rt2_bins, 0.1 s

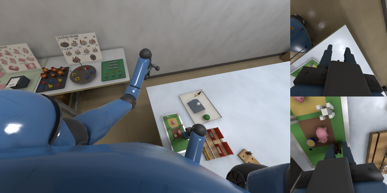R 298 -266 36, 0 0 -100, 44 -90 0, 24. L 654 130 251, 12 -2 -99, 94 -33 12, 36. Base. Camera 98 15 850, 51 12 -85, 23 -97 0

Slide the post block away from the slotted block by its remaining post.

0 128 128 128 128 128 128 173 128 128 128 128 128 128 156 128 128 128
